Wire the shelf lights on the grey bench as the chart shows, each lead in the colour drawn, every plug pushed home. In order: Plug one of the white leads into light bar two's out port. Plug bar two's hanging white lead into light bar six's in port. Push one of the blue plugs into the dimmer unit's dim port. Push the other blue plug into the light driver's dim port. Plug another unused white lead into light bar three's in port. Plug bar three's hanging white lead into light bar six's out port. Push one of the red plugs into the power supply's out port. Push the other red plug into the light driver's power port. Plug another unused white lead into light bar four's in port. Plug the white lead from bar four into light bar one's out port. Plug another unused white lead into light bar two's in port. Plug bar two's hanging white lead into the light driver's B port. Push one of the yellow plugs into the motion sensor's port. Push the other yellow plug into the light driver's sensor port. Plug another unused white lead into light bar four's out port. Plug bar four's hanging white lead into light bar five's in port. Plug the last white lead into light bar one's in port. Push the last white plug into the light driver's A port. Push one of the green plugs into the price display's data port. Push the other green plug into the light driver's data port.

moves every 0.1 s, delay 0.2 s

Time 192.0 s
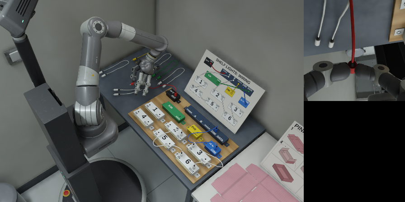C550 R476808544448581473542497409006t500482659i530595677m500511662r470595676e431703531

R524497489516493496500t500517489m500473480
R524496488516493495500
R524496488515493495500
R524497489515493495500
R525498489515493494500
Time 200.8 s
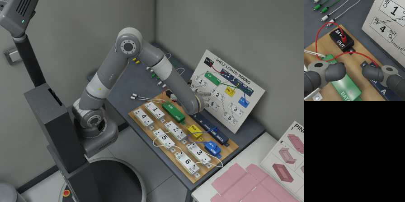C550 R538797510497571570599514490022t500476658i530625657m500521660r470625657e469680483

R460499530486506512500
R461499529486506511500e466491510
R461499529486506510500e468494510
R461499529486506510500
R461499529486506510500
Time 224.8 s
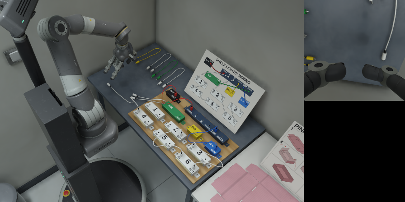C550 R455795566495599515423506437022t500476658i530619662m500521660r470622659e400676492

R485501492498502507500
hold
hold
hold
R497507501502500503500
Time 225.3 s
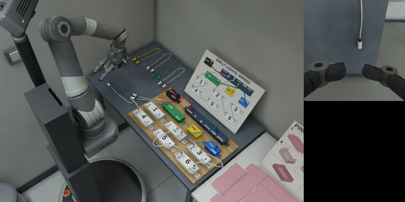C550 R445795561482598513420494441022t500476658i530619662m500521660r470622659e403674490

R492516503505500506500
R489526505508500510500
R486531506510499512500
R484535506512499513500
R483537507513499514500e517517537
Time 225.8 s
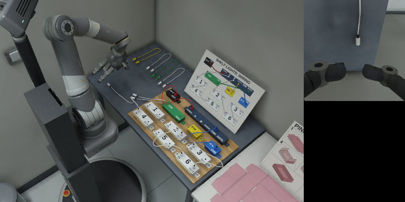C550 R441804563471593521421489440022t500476658i530619662m500521660r470622659e408676496

R484537507512499513500e517523542
R486535506511500512500e519526541
R491529503508500508500
R496523501505500505500
R498513501
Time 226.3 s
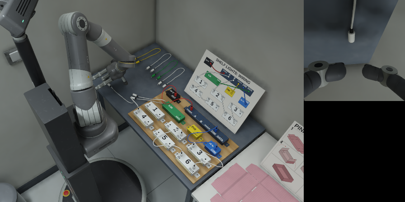C550 R432823567451578538425484436022t500476658i530619662m500521660r470622659e417688517

hold
R500500499501500500500
hold
hold
R499506500
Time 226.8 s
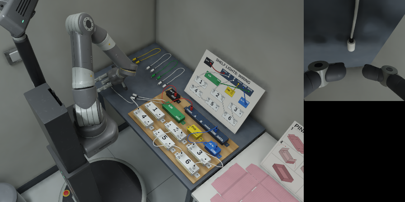C550 R431828568449575541425485435022t500476658i530619662m500521660r470622659e419691520

R499513499500500499500
R500519500
R500520500
R500518500
R500514499e499512511
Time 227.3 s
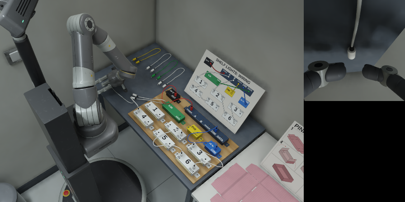C550 R431834568450576541425485435022t500476658i530619662m500521660r470622659e420696525

R500507499
hold
R500501499t500505501m500495500r500502498
hold
Rm500495500
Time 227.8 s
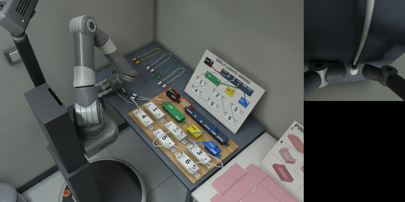C550 R431839568450576541425486435022t500476657i530619662m500521660r470622659e420699528

Rt500503500m500494499r500503497
Rt500503500m500494500
Rt500503500m500495500
Rt500503500m500495500
Rt500501499m500495497
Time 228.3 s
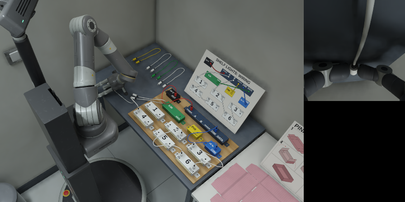C550 R431839568450576541425486435007t500482658i530619662m500513660r470621660e420700528

Rt500507495i500502498m500486491r500500499
Rt500513492i500499501m500478485r500497503
Rt500515491i500495504m500476484r500494505
Rt500516491i500494504m500475483r500494505
Ri500494504r500493505
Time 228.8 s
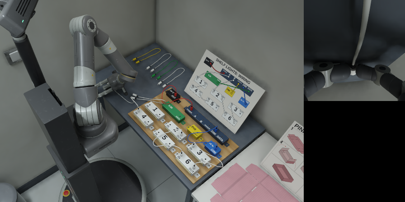C550 R431839568450576541425486435006t500482658i530617664m500512660r470617664e420700528

Ri500494504r500494504
Rt500516490i500492505r500496503
Rr500495503
hold
R499499500i500496502r500498501
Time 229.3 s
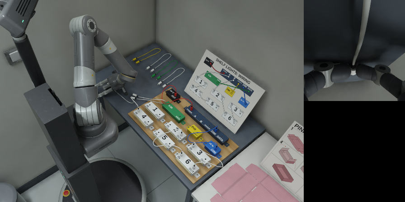C550 R431839568450576541425486435006t500483658i530606671m500512661r470609669e420700528

R499495500i500496502r500497501
R500488500t500514491i500496502m500476484r500496502
R501481499t500511493i500495502m500481488r500494503
R500479499t500508495i500495502m500487492r500493504
R499480500i500496502m500487493r500495503
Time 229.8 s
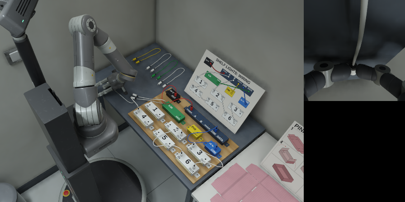C550 R431835568450576541425485435006t500483658i530600674m500512661r470602673e419695525

R500486501i500496501r500497501
R501493500
R500499500
Ri500501500r500498500
hold
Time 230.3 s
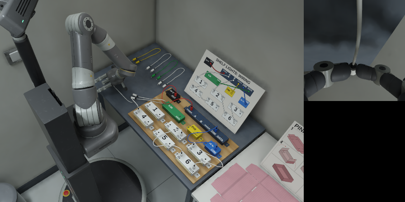C550 R431828567450576541425485436006t500483658i530593677m500512661r470596676e419690520

R501499499
R505498496497502502500
R509497493494504503500
R515495489491506505500e507499499
R519493486489508506500e510499499
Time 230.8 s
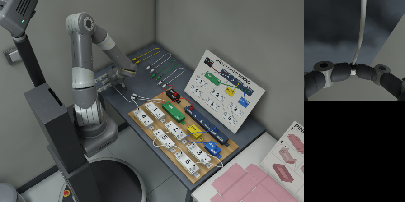C550 R432828566449576540424482438006t500483658i530594677m500512661r470594676e420690519

R521492484488509507500t500509495m500485491e513498498
R522492483487509507500t500511494m500482489
R522492482486509507500t500512493m500480487
R522492483485509506500t500514491m500478485
R523493483485509506500t500515490m500476483
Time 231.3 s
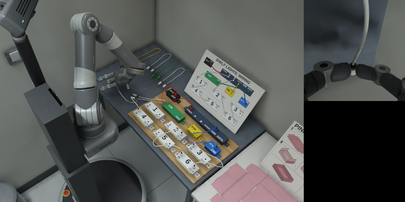C550 R443824557445578531419460457006t500483658i530594677m500512661r470594676e427689518

R523493483486510506500t500516490m500475483
R523493483485510505500e511503503
R522492483485509505500e510504504
R522492483485509505500e512504503
R522493483485509504500e513505502
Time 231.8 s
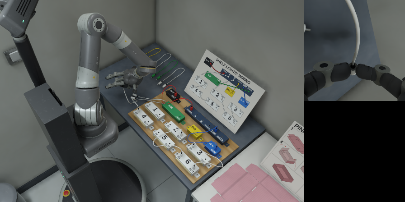C550 R455819547441579520419443487006t500483658i530594677m500512661r470594676e434690519

R522493482485509504500e513505503
R522493483485510504500e514506504
R523492483485510504500e514506503
R522492482485509503500
R522493483485509503500
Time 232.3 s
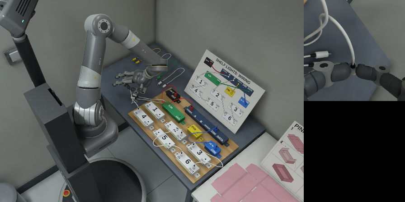C550 R468815537438578509425437520006t500483658i530594677m500512661r470594676e442692520

R522493483485509503500
R523493483485509502500
R522493482484509502500
R521492483484509502500
R522493483484508501500
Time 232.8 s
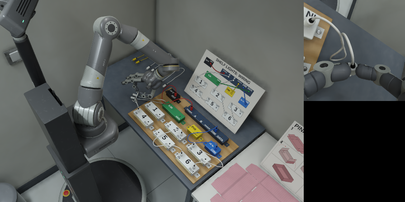C550 R480811527434575499435444551006t500483658i530594677m500512661r470594676e450696521

R522493482484508501500
R522492483485509501500
R522493483484509501500e516512504
R522493482484508500500e515513504
R522493483484508500500
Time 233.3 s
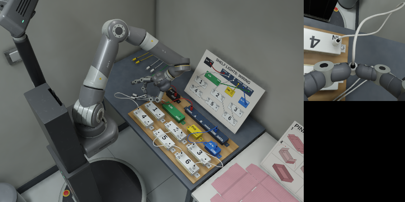C550 R492806517431572488447462576006t500483658i530594677m500512661r470594676e459702522

R522493483484508500500
R522493482484508499500
R521496483484507499500
R518510486486506499500
R514524490490505499500
